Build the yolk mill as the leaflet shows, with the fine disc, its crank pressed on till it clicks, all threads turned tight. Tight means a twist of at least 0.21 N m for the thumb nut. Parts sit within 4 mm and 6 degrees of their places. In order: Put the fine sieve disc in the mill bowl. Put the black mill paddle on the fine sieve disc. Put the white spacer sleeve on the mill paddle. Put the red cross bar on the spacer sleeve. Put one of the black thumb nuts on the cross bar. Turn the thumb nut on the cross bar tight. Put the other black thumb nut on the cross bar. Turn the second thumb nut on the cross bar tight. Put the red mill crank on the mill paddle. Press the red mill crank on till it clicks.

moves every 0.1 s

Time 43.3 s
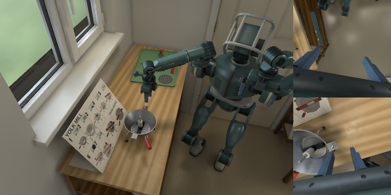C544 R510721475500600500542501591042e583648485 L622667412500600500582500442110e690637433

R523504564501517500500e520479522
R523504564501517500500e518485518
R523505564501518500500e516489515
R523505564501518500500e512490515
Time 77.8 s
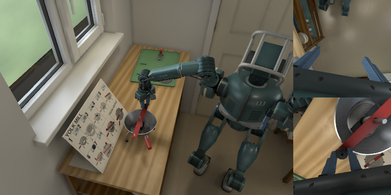C544 R505729466500600500425500434028e572647446 L629667365500600500582500443110e696637387

hold
R500500499500507500500
R500500499500519500500
R500500499500534501500
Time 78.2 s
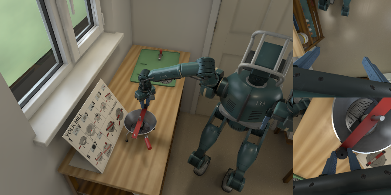C544 R505729466500600500417500444028e572648445 L629667365500600500582500443110e696637387

R500500499500545501500
R500500499500552501500
R500500499500554501500
R500501499500554501500
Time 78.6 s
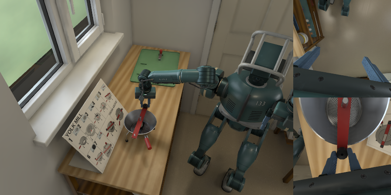C544 R505729466501600500401501510028e572655437 L629667365500600500582500443110e696637387

R500501499499554501500
R499501499500554501500
R499501499500554501500
R499501499500554502500
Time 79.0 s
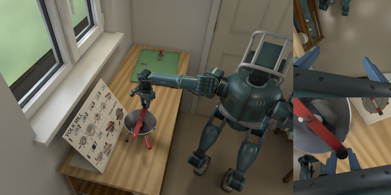C544 R505729466501600500436501577028e571662432 L629667365500600500582500443110e696637387

R500501499500554502500e500514490
R500501499501554501500
R500501500501554501500
R500501500501554501500
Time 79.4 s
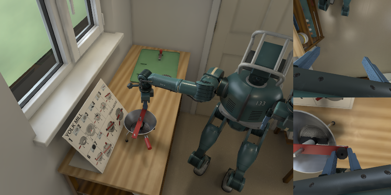C544 R505729466500600499508501600028e570668428 L629667365500600500582500443110e696637387

R500501500501554501500
R500501500501554500500
R500501500500554500500e498513495
R500501500500554500500
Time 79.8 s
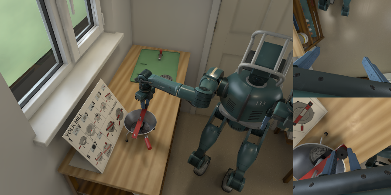C544 R505729466500600500575500566028e569674425 L629667365500600500582500443110e696637387

R500501500500554500500
R500502500500554501500
R500502500500554501500e498512496
R500502500500554501500
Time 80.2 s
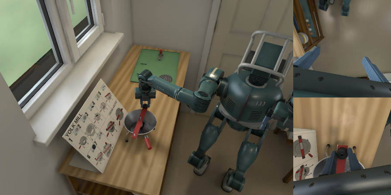C544 R505729466500600500600500504028e568680423 L629667365500600500582500443110e696637387

R500502500500554501500
R500502500500555501500
R500502500500554501500
R500502500500550501500e499509498
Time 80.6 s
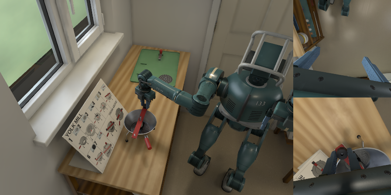C544 R505729466500600500567499426028e566685422 L629667365500600500582500443110e696637387

R500502500500542501500
R500502500500528501510
R500502500500513500508
hold
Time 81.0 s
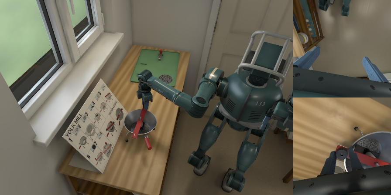C544 R505730465500600499531499405036e566687422 L629667365500600500582500443110e696637387

hold
R500500500501493501500
R500500500501481500500
R501500500500467500500
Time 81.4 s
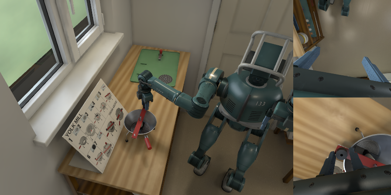C544 R505730465500600500542500409036e566687422 L629667365500600500582500443110e696637387

R500499501500455500500
R500499500500449500500e502487503
R500500500500446499500
R500500500500446499500
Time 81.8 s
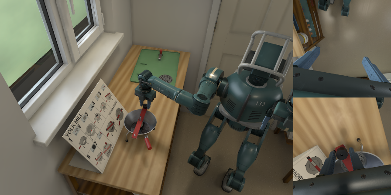C544 R505730465500600500590500457036e567682423 L629667365500600500582500443110e696637387

R500500500500446500500
R500499500500446500500e504486504
R500500500501446500500
R500500500501446500500
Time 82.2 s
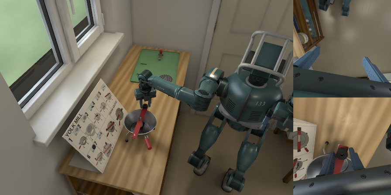C544 R505730466500600500595500532036e568677424 L629667365500600500582500443110e696637387

R500500500500446499500
R500500500500446499500e503484506
R500500500500446500500
R500500500500446500500
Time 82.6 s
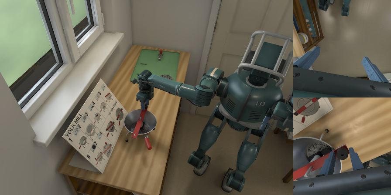C544 R505730466500600500545500589036e570672426 L629667365500600500582500443110e696637387

R500500500500446500500
R500499500500446499500e503484508
R500499500501446499500
R500500500500446500500
